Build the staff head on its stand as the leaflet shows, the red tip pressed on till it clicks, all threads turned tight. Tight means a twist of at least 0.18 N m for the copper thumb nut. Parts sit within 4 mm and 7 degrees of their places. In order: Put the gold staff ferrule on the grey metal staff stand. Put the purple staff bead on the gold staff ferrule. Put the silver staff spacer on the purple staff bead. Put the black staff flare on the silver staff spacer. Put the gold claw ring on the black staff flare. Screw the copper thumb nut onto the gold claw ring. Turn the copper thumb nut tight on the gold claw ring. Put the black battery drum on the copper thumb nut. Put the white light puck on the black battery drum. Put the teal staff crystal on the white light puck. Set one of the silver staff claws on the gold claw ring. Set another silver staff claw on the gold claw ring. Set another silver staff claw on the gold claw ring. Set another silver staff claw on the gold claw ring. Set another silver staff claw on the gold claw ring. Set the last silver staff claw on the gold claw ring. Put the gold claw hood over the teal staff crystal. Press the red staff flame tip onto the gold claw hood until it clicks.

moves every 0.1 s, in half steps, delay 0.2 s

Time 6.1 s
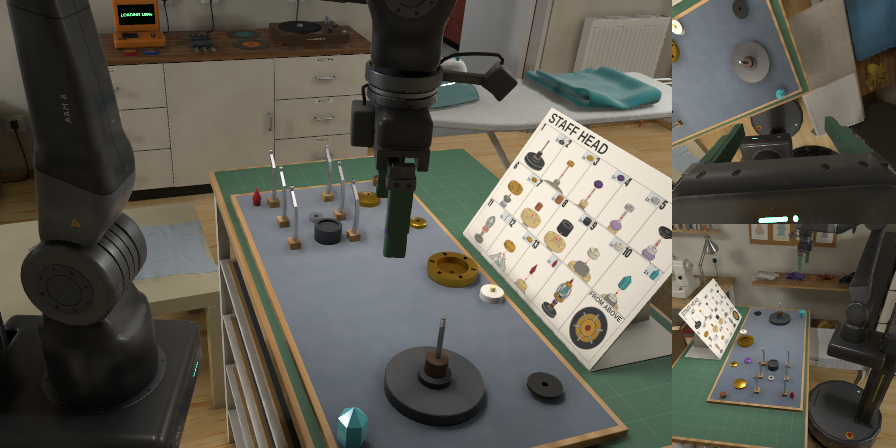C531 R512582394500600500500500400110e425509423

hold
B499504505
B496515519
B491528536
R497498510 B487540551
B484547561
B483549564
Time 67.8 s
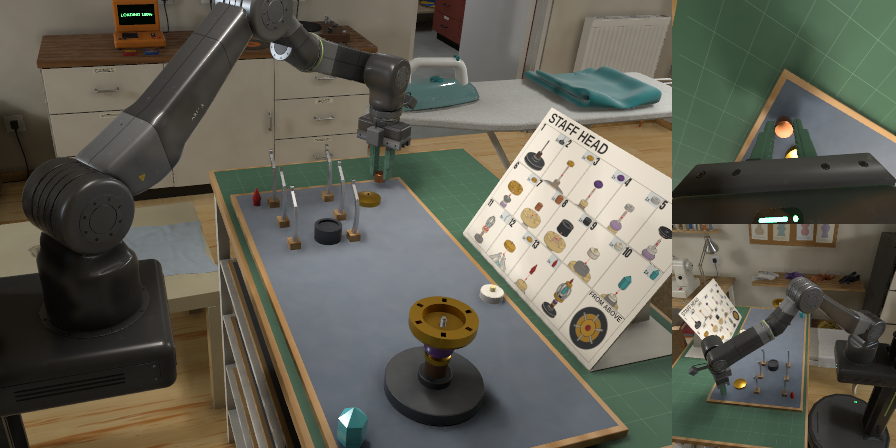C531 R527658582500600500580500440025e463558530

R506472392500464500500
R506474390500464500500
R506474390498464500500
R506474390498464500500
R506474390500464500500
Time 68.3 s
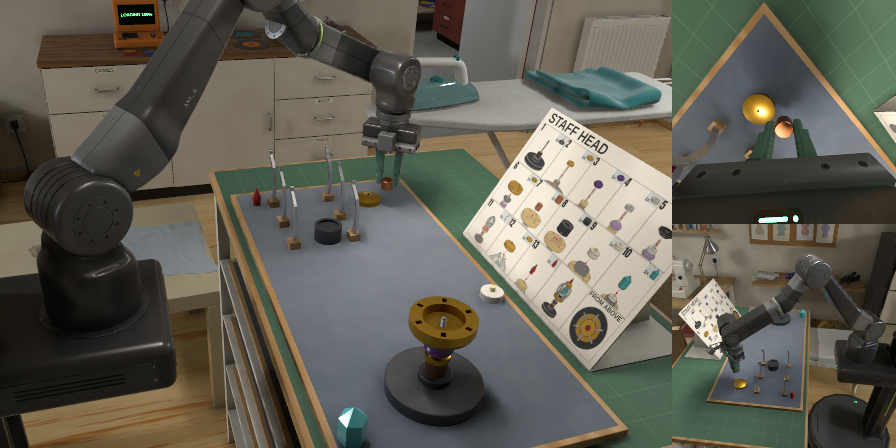C531 R529650552500600500596500471025e462541512

R506474390500464500500
R506476390498464500500
R506476390498466500500
R506476390500466502500
R506474390500464502500
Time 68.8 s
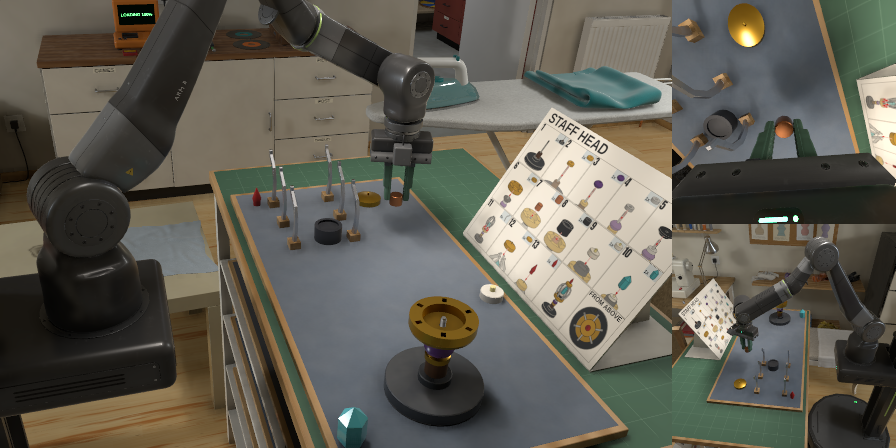C531 R531644523500600500600500504025e460531496

R506474392498464500500
R506476392498464498500
R506476392500464500500
R506476392500464500500
R506476392498464500500
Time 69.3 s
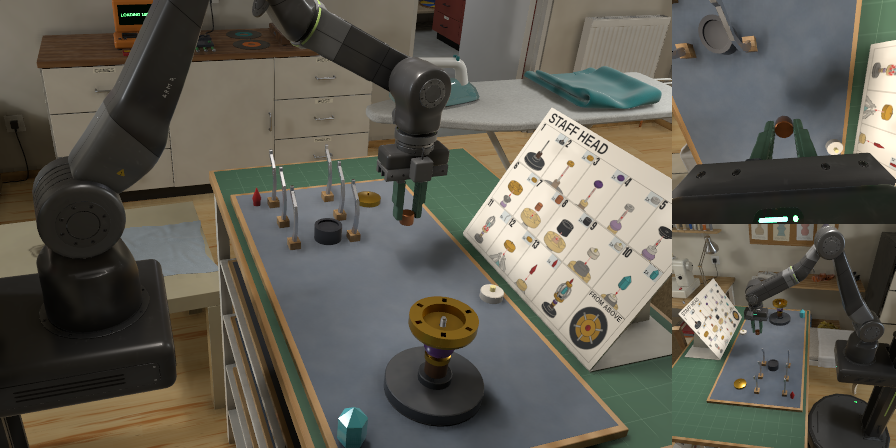C531 R532638494500600501593500537025e458525481

R506474392498464500500
R506476392498464500500
R506476392500464500500
R506476392500464500500
R506476392498464500500
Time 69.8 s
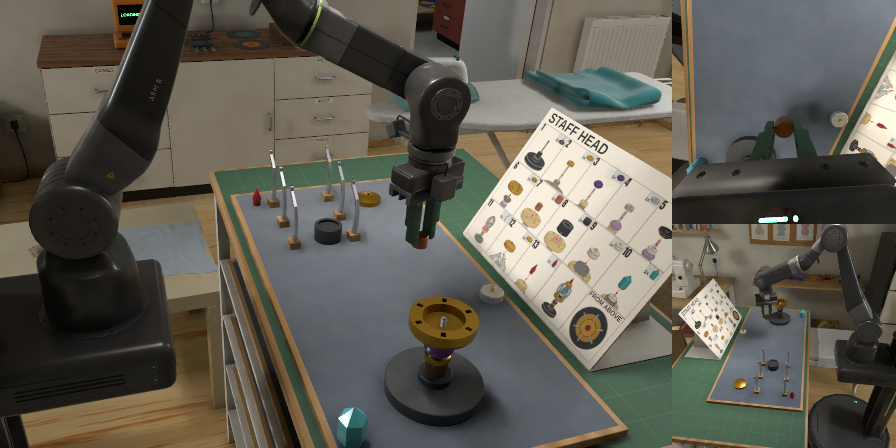C531 R534631465500600500576500565025e457522468

R506476392498464500500
R504476392500464500500
R504476394500464500500
R503486400498466500500
R505500412498470500500
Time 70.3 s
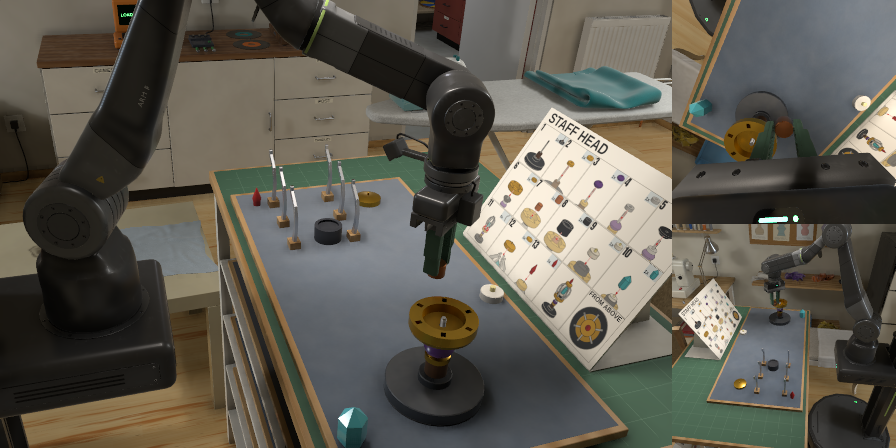C531 R535626439500600501553500585025e457522459

R503514440500480500500
R500522470500490500500
R499516490498496498500
hold
R496498502
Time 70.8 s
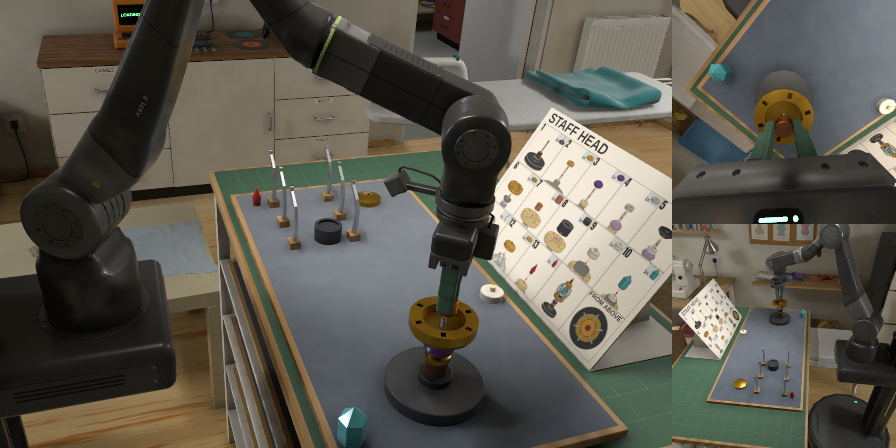C531 R537629422500600500535500594025e461525451

R496498502500500500500
hold
R496502502
R494506504
R496508504
R498506502
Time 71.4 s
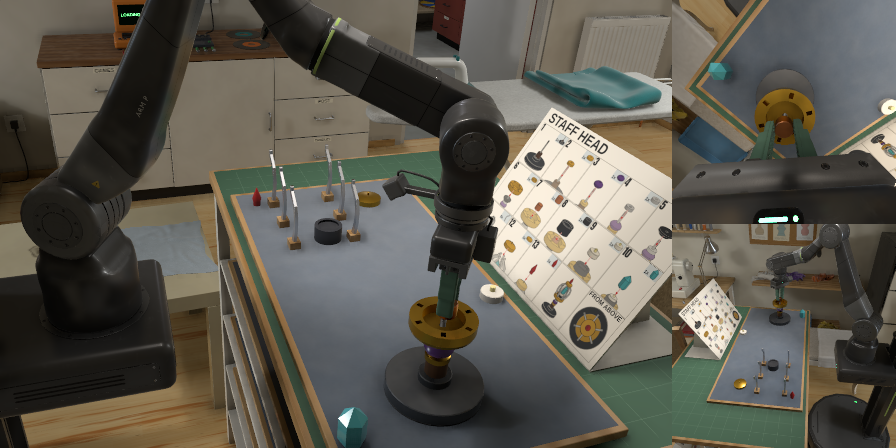C531 R536629422500600500535500594025e461525451

R498508502
R496508500
R496510502
R496514502
R498498500500500500500
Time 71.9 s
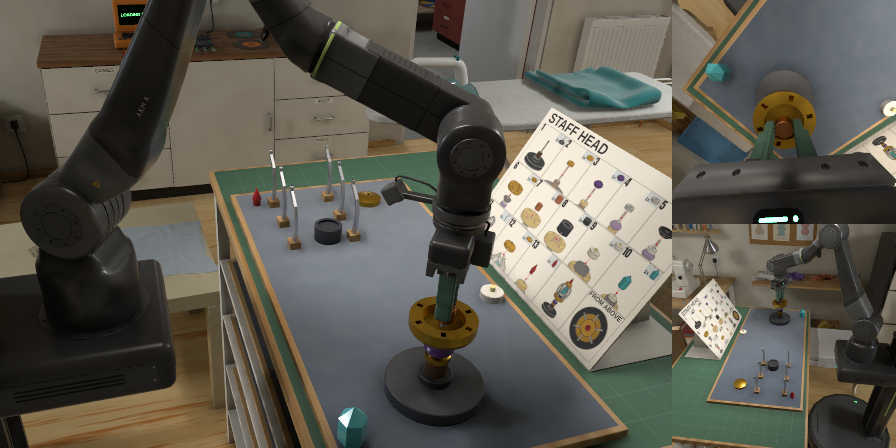C531 R536631422500600500535500594025e462525451

hold
hold
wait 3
R496496502500500502500
R496494502
hold
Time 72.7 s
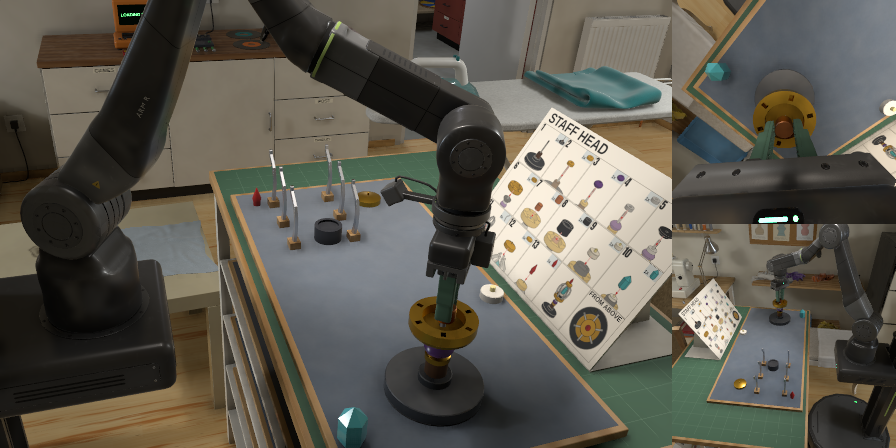C531 R536631422501600500535500594025e461525451

hold
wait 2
R496498502
R496498504
hold
hold
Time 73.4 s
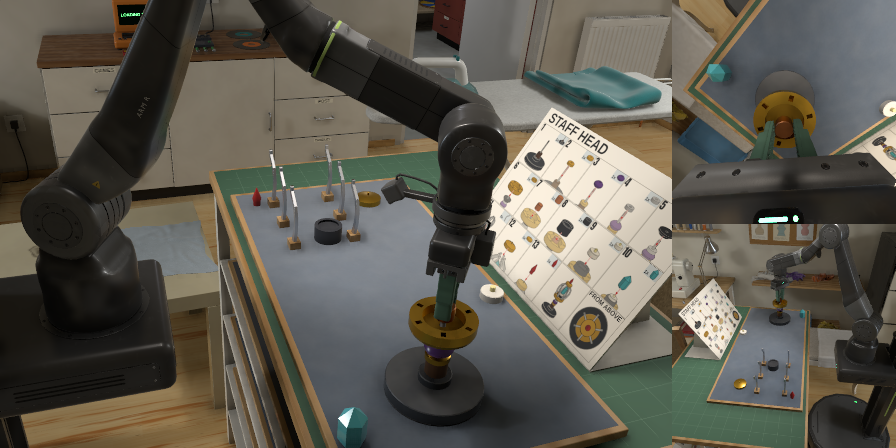C531 R536630422500600500535500594025e461525451

R496498502
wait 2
R498500502
R496504504
R496506504
R496508502
R496510502502500502500
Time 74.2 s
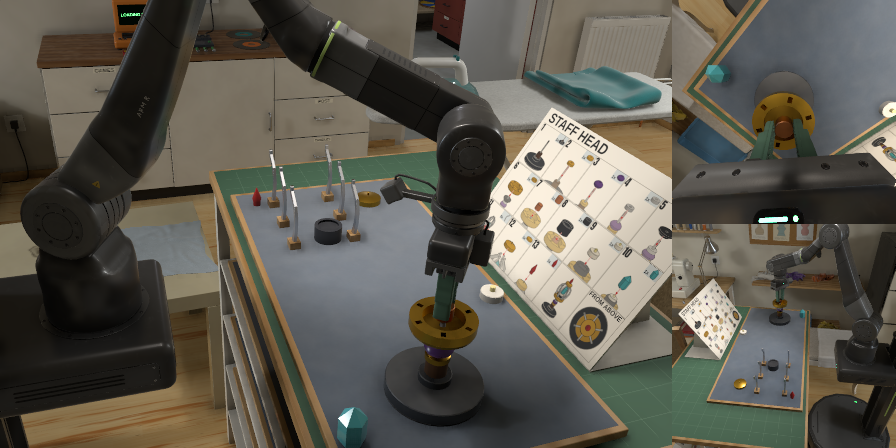C531 R536631423500600500535500594025e461525451

R498498502500500500500
R496490502500500500500
hold
hold
hold
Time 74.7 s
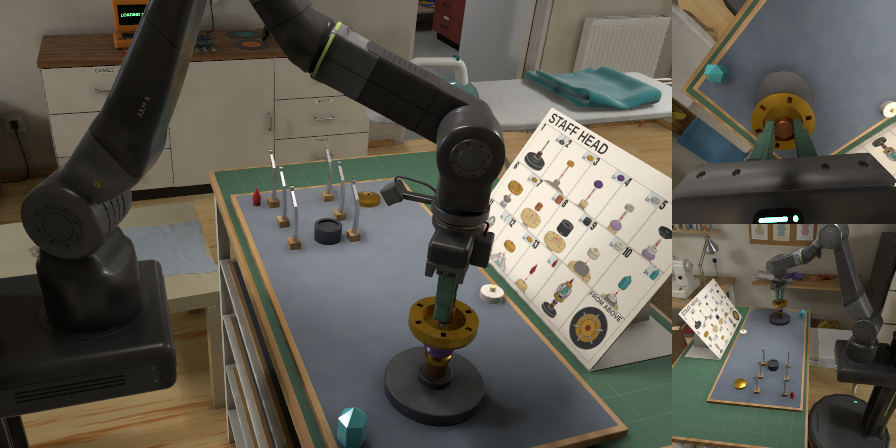C531 R536631423500600500535500594025e461525451

hold
R496500504
R498502504
hold
R496500504502500502500
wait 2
R494498504
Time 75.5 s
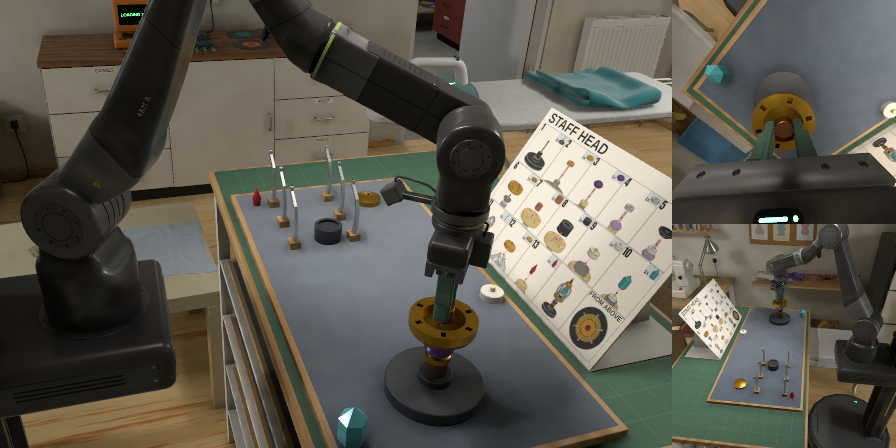C531 R536631423499600500535500594025e462525451

hold
hold
R494498502
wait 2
R496498502
hold
R498498502
hold
R496500504
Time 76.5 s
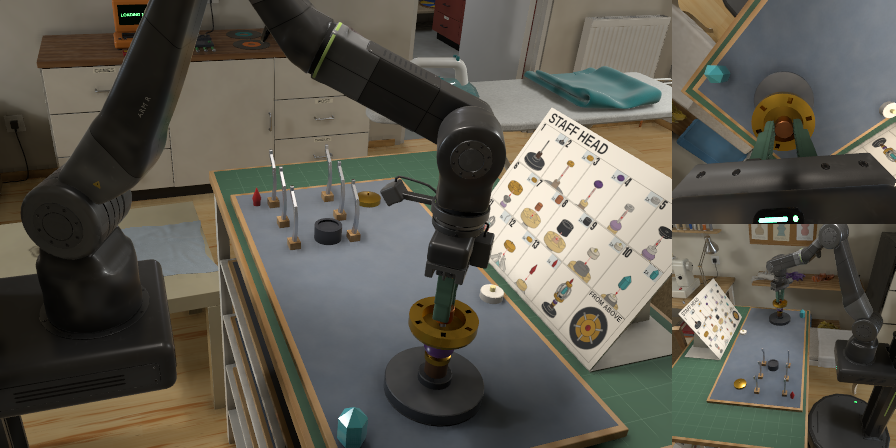C531 R536631423499600500535500594025e462525451

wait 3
R496502504
R496506504
R496508502
hold
R496502504
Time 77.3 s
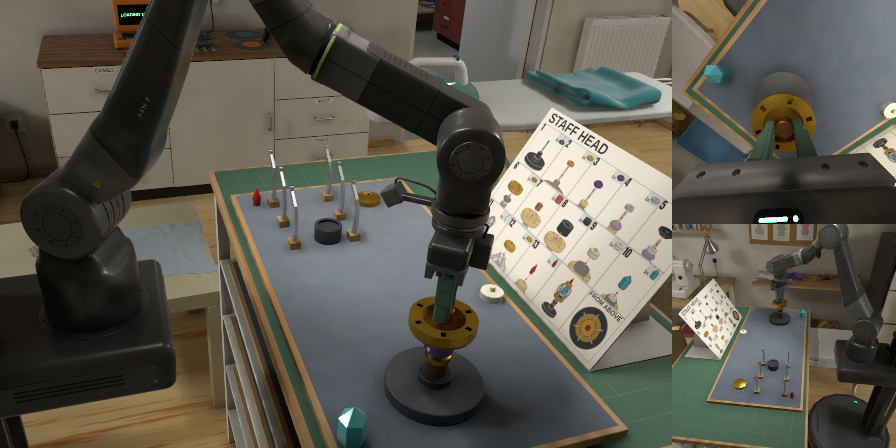C531 R536633423499600500535500594025e462525451

hold
hold
R498498502500500500500
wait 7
R496500504500516500500
R496500504500536500500
R494500504500562500500
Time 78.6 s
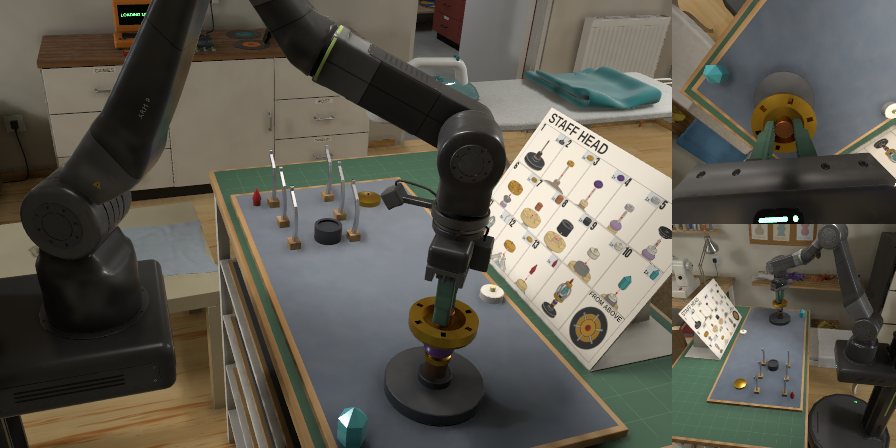C531 R536633422499600500536500593025e462525451

R494500504500586500500
R494500504500604500500
R494500504500616500500
R494500504500620502500
R494500504500620502500
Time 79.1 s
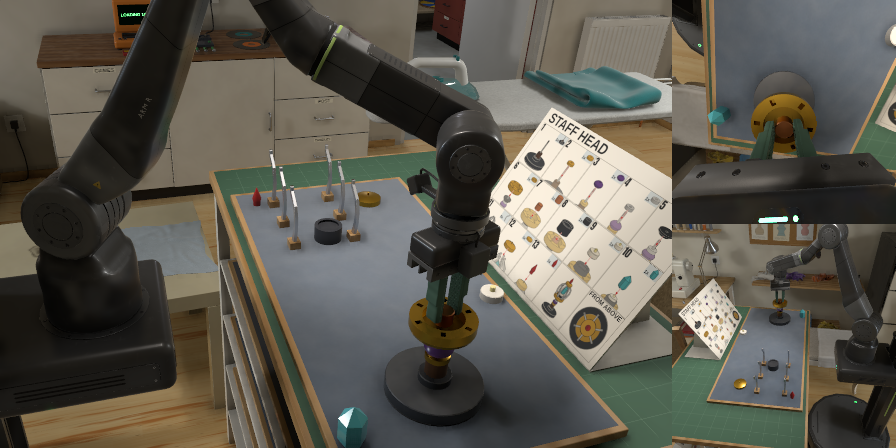C531 R536633423500600500593500536025e462525451

R494500504500622502500
R492500504500622502500
R492500504500622502500
R492500504500622502500
R492500504500622502500
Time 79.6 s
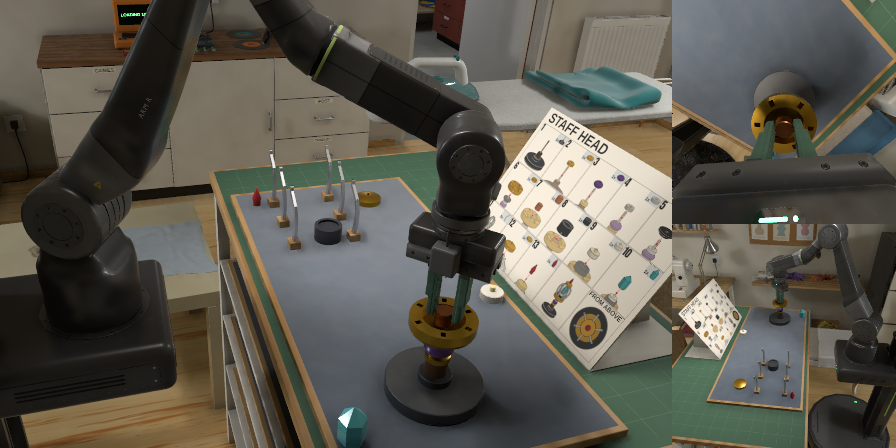C531 R536633423500600500574500432025e462525451

R492500504500622502500
R490500505500620502500
R490500505500620502500
R490500505500622502500
R492500506500622502500
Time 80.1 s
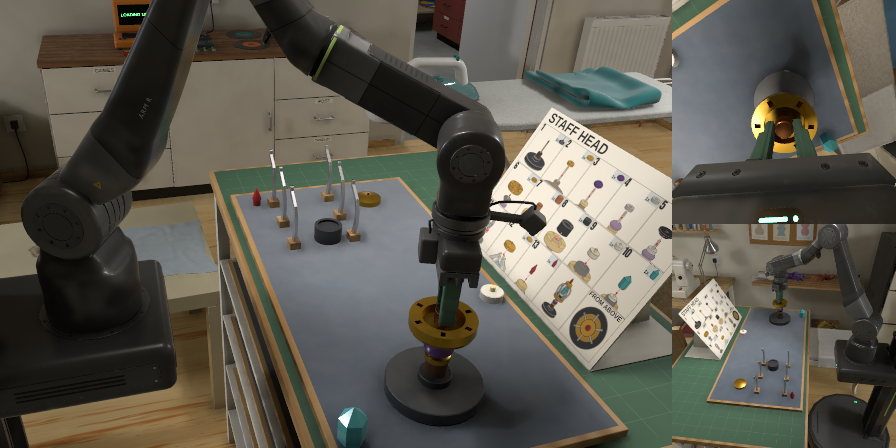C531 R536633422500600500472500404025e462525451

R492500506500622502500
R492500508502622502500
R492500508502622502500
R492500508502622502500
R492500508502620502500
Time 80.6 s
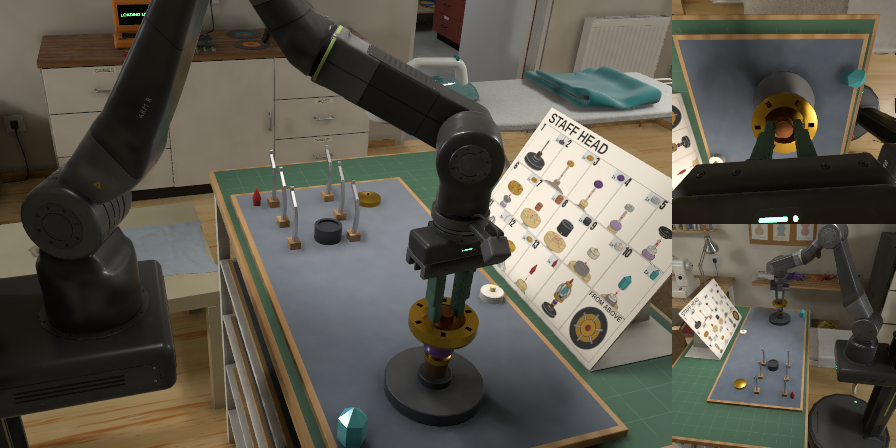C531 R536633422500600499404500472025e462525451

R492500508502620502500
R494500508502622500500
R494500508502620500500
R494500508500610500500
R494500508500598500510
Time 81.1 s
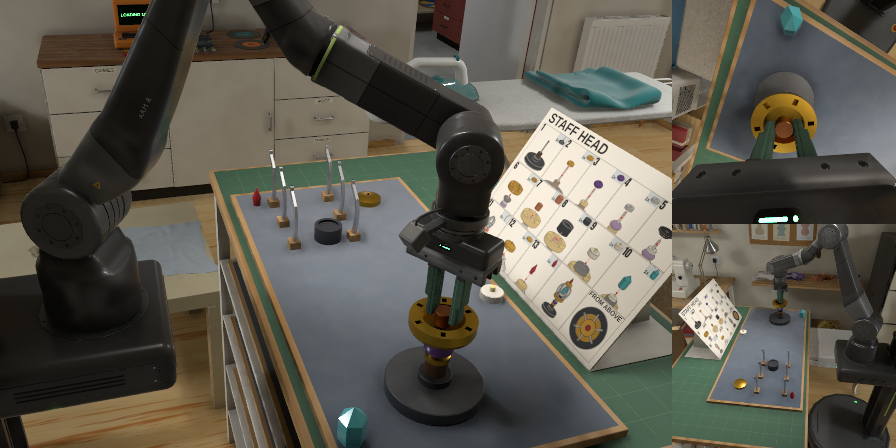C531 R536633422500600500440500580025e462525451

R494500506500576500507
R496500506502550500500
R496500506502526500500
R496500502500510500500
hold
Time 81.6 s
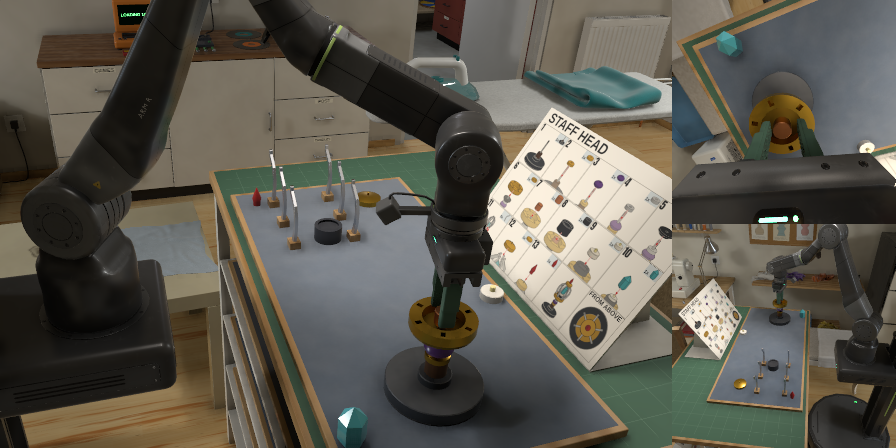C531 R536633423500600501496499600035e462525451

hold
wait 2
R498498500500482500500
R498498500500462500500
R498498500500438500500
R498496502500416500500
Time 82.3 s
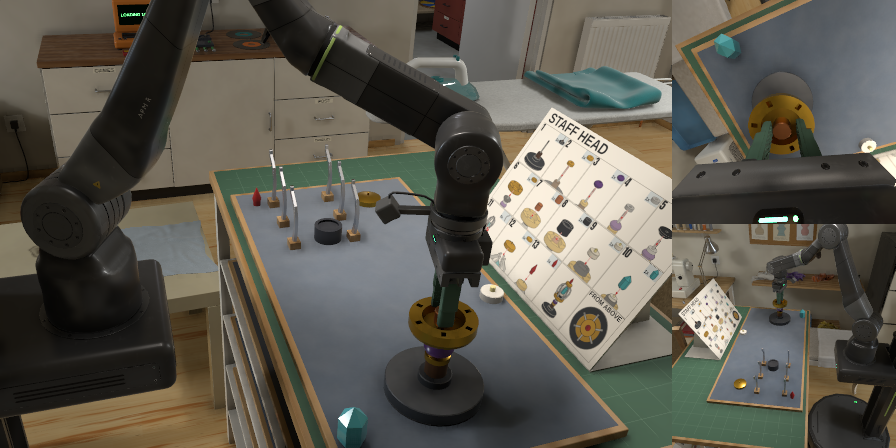C531 R536633423500600501488499599032e462525451

R498496502500398500500
R496496502500386500500
R496496502502380500500
R498498502502380500500
R498498502502380500500
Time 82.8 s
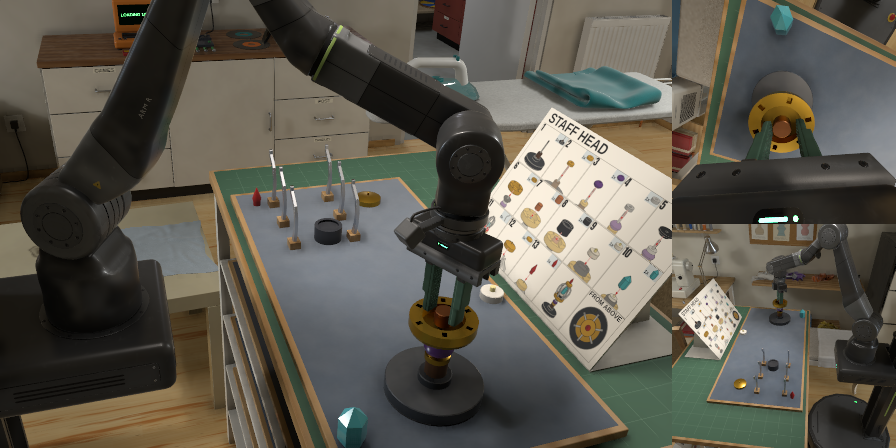C531 R536633423499600500416499554032e462525451

R498498502500380498500
R496498500500380498500
R496498500500378500500
R498498500500378500500
R498498502502380500500
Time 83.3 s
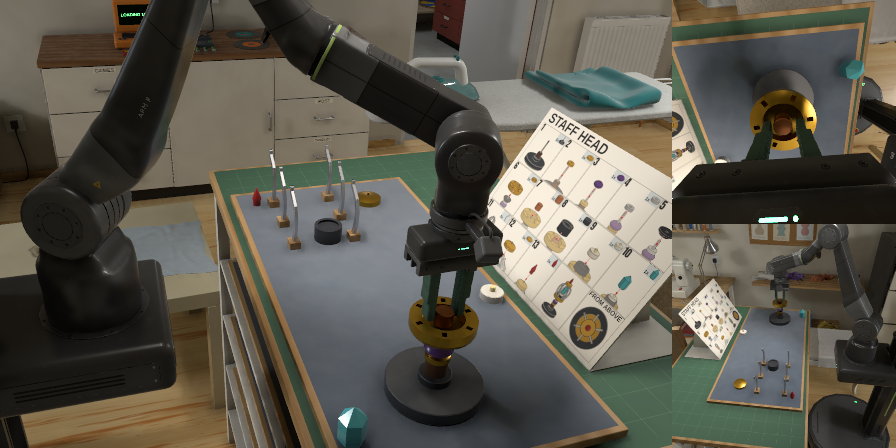C531 R536633423500600500409500459032e462525451

R498498502502380500500
R498498502500380500500
R496498502500380500500
R496498502500380500500
R498498500500380500500
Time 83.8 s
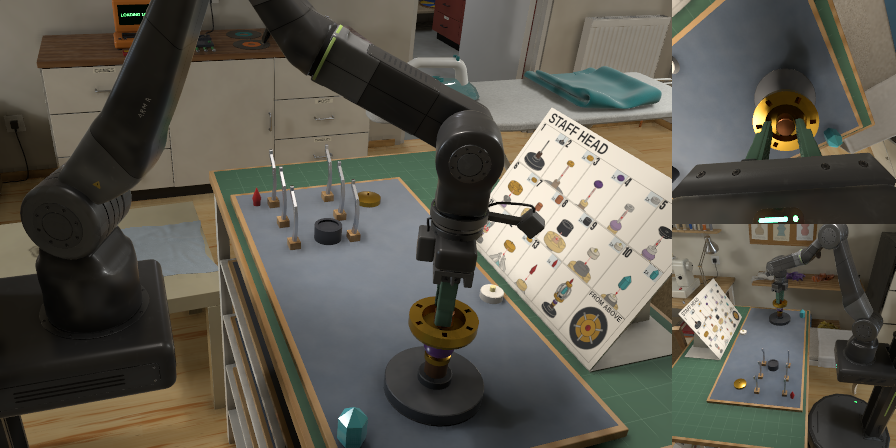C531 R536633423499600500508500400032e462525451

R498498502500380500500
R498498502502380500500
R498498502502380500500
R498498502500380498500
R496498502500378498500
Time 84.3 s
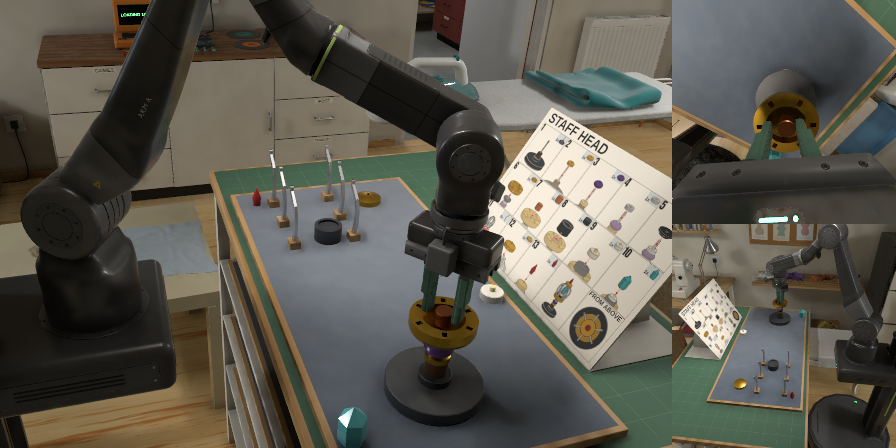C531 R536633423499600500588501453032e462525451

R496498502500378500500
R498498500500382500500
R498500500502392500500
R498500500502404500483
R498498502500426500500
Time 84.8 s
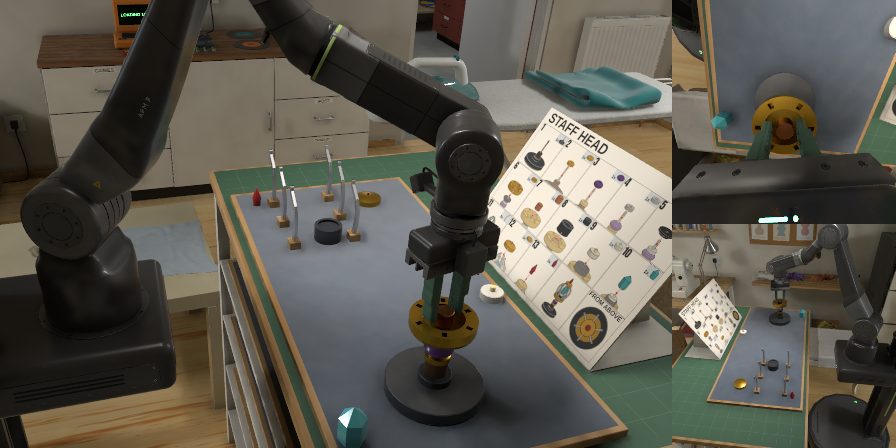C531 R536633423499600500581501559032e462525451

R496498502500452500500
R496498502500492498500
R498498504500528500500
R498498504500560500500
R498498502500584500500
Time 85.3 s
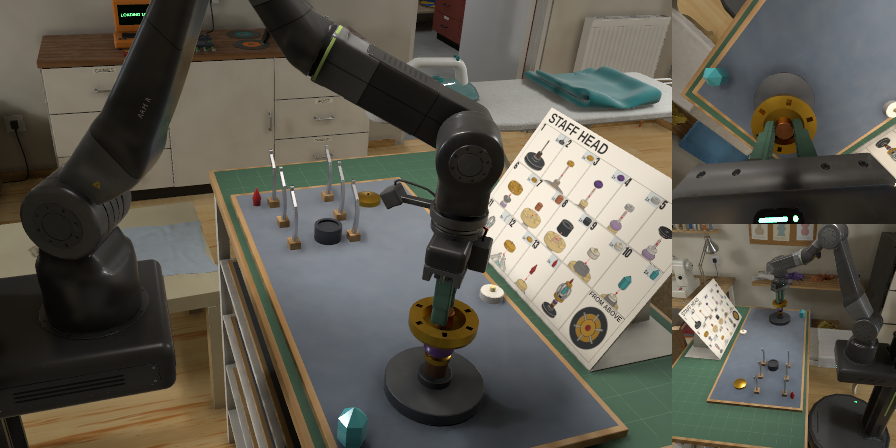C531 R535633423499600500542500591025e462525451

R498498502500604500500
R498498502498616500500
R496498502498620500500
R496498502498620500500
R494498500500622500500
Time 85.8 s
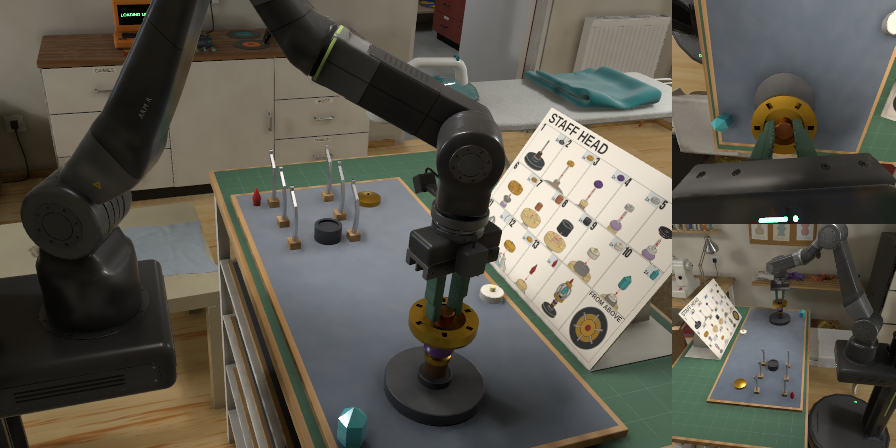C531 R536633423499600500593501537025e462525451

R492498500500622500500
R492498500498620502500
R490498501498620502500
R490498501500620502500
R490498501500622502500
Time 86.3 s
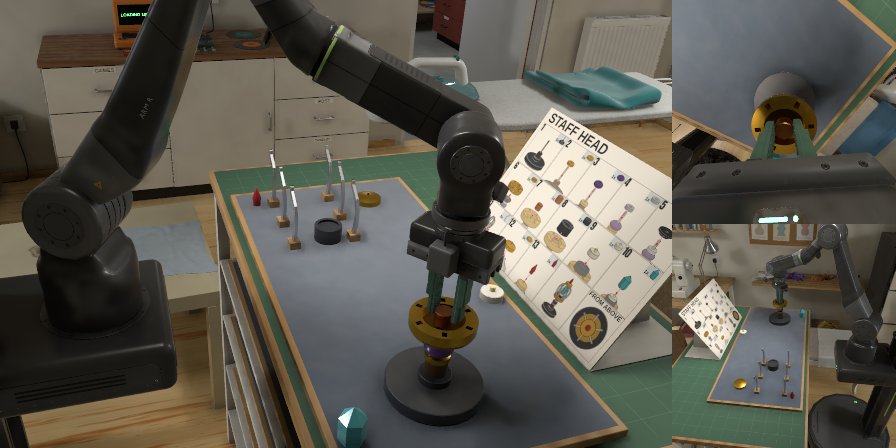C531 R537633423500600500566500425025e462525451

R490500503500622502500
R488500503500620504500
R488500505500620504500
R490500505502620502500
R490500507502620502500
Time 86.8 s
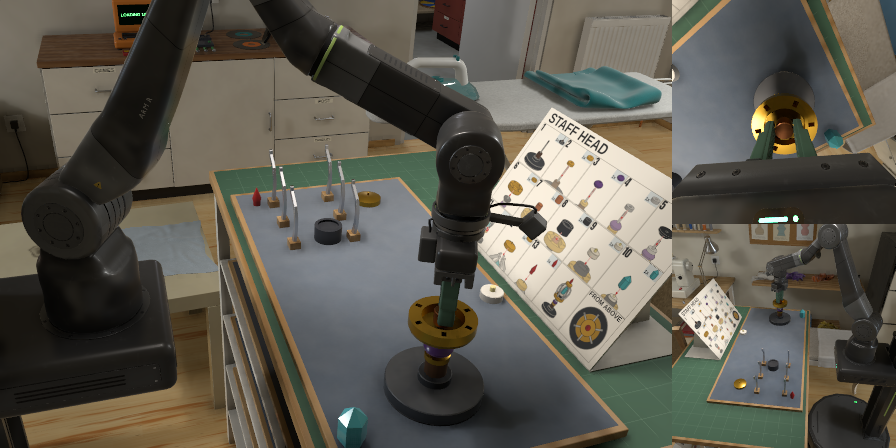C531 R537633422501600500462500408025e462525451

R490500507502620502500
R492500508502620502500
R492500508502622502500
R493500510502622502500
R493500510502620502500
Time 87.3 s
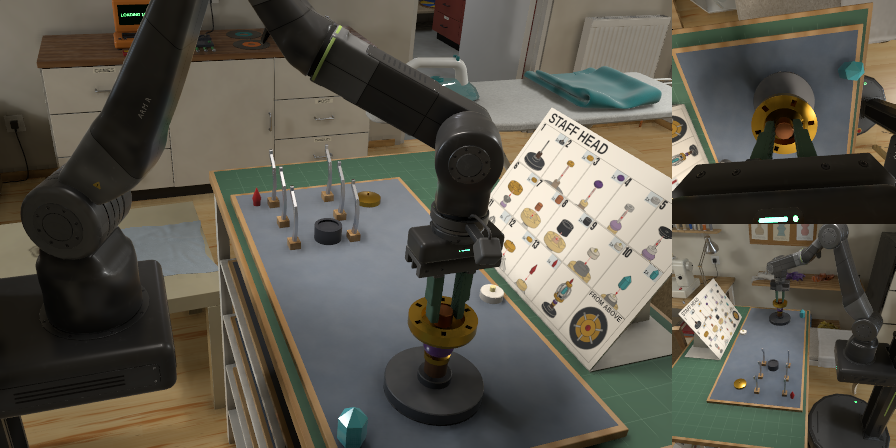C531 R536633422501600499402500482025e462525451

R495500510502620500500
R495498510502618500500
R497498510502610500500
R497498510500596500510
R498498508500572500507
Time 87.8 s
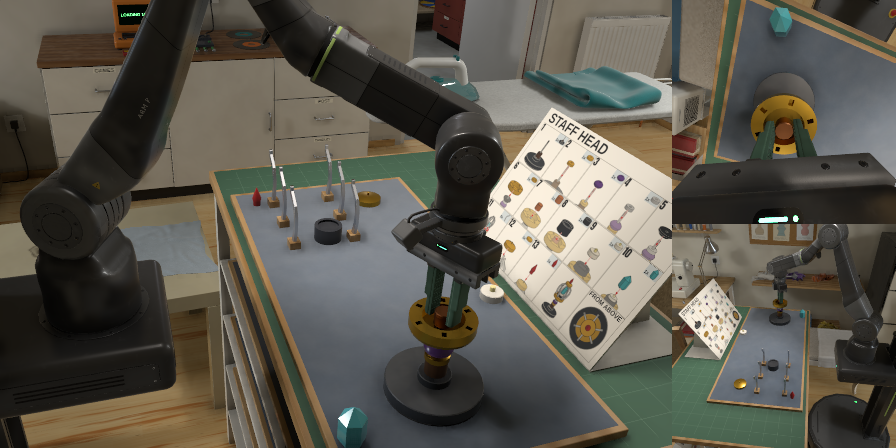C531 R535633422499600500441500581025e462525451

R500498508500548500500
R500498506500526500500
hold
hold
hold
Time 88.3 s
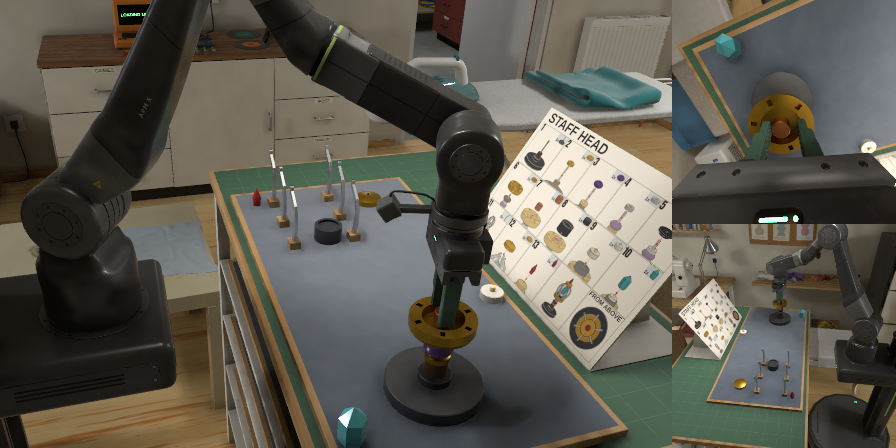C531 R536633423499600500497500600032e463525451

hold
hold
R496498502500482498500
R496498502500462498500
R498498502502438500500
R498496502502416500500
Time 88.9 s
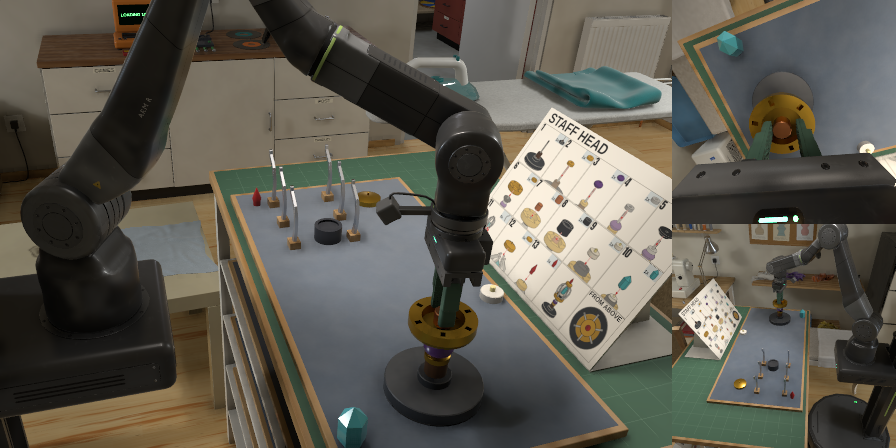C531 R535633423500600500483500599032e462525451

R498496502500398500500
R498496502500386500500
R498498502502380500500
R498498502502380500500
R496498500500380500500
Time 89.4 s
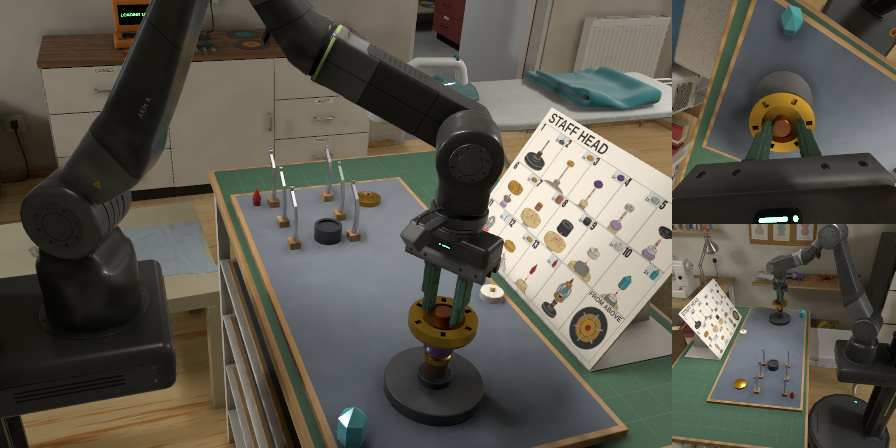C531 R536633423499600500410499544032e462525451

R496498500500380500500
R498498502502378500500
R498498502502378500500
R498498500500380500500
R496498500500380500500
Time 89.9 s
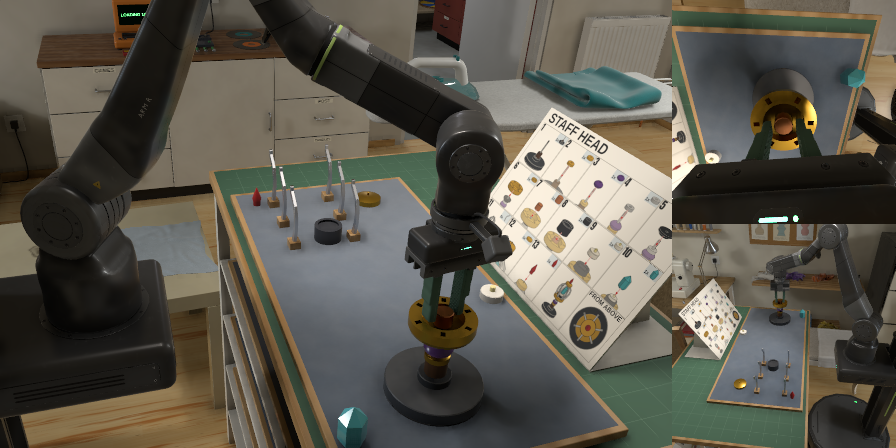C531 R536633423499600500415499448032e462525451

R496498502502380500500
R498498502502380500500
R498498500500380498500
R498498500500380498500
R496498502500380500500
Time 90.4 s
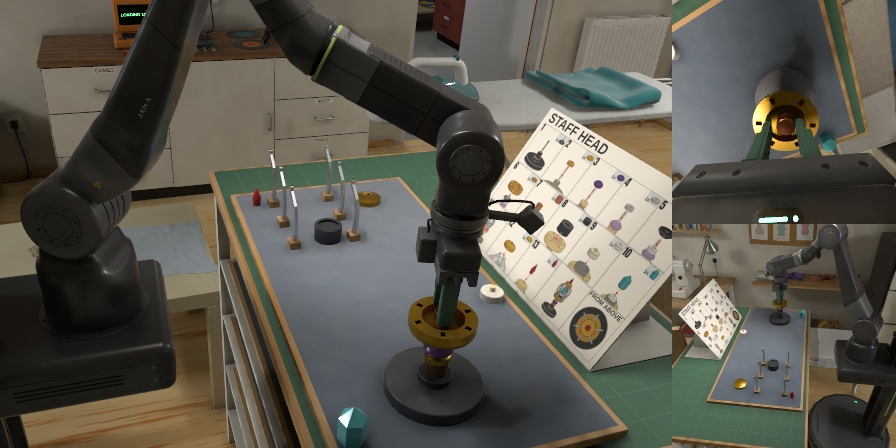C531 R536633423499600500509500400032e462525451

R498498502500378500500
R498498502500378500500
R498498502502380500500
R496498502502380500500
R496498500500380500500
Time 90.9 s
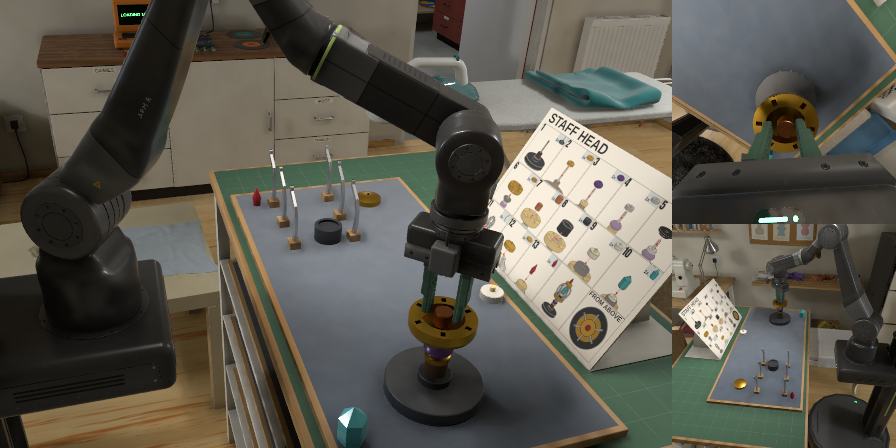C531 R536633423499600500597501475032e462525451

R498498500500380498500
R498498502500382498500
R498500502500390500500
R498500502500402500483
R498500500502426500500
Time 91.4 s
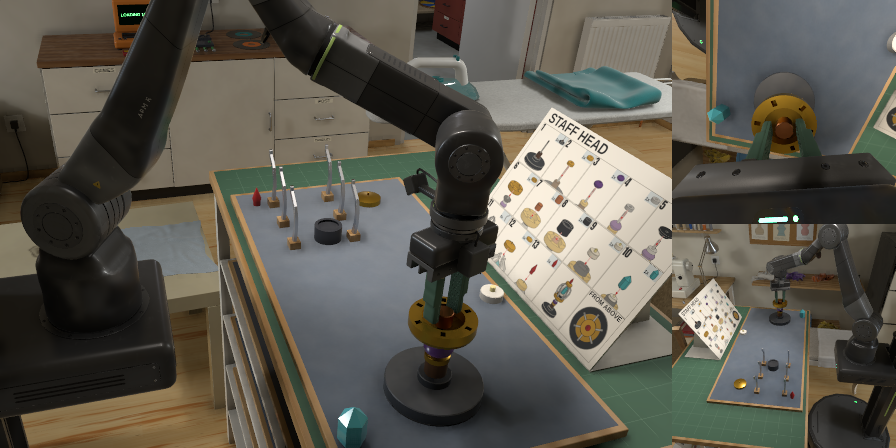C531 R536633423500600500574500567032e462525451

R496500500500454500500
R496500502500492500500
R498500504500528500500
R498500504500560500500
R498500504500586500500
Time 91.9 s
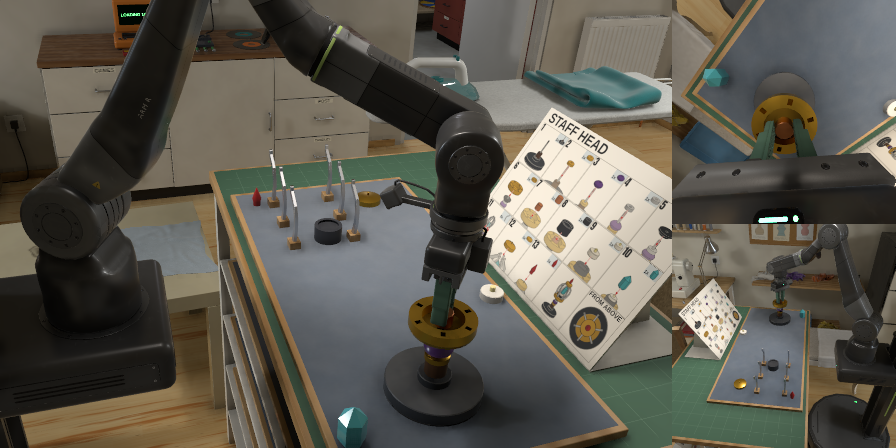C531 R535633423499600500545500589025e462525451

R498500502500606500500
R498500502498616500500
R496500502498620500500
R496500502498620500500
R494500502500620500500
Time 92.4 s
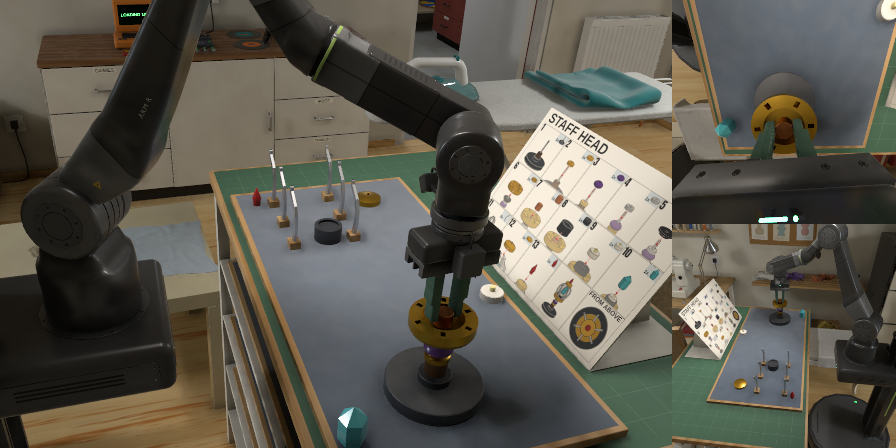C531 R536633423500600500596500527025e462525451

R494500502500620500500
R492500502500622502500
R492500502500622502500
R490500501500620502500
R490500503500620502500
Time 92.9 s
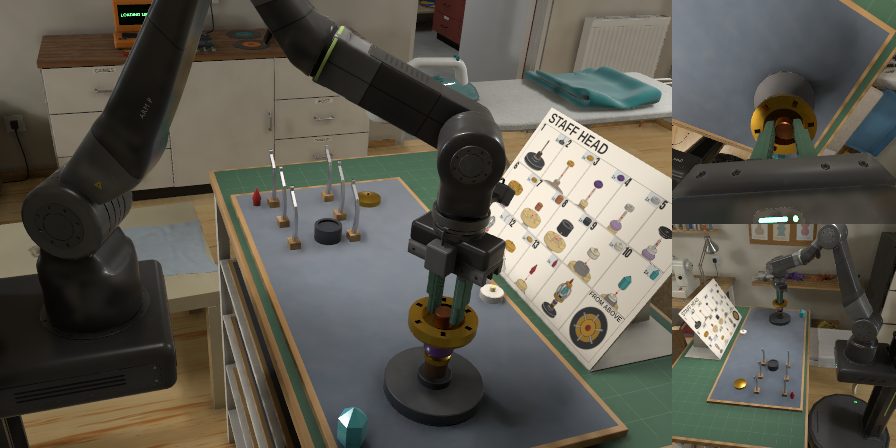C531 R537633423500600500558500418025e462525451

R490500503500620502500
R490500505500622502500
R490500505500622502500
R490500505500620502500
R490500507502620502500
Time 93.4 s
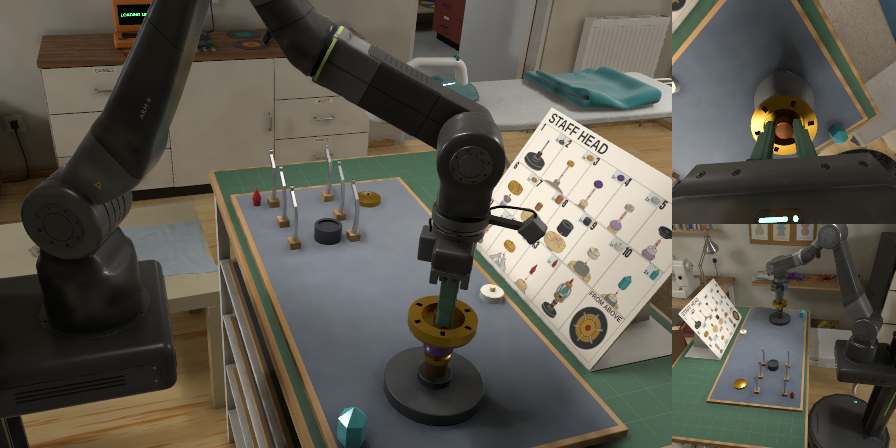C531 R537633422501600500462500408025e462525451

R490500507502620502500
R491500510502620502500
R491500510502620502500
R493500510502620502500
R493500510502620502500
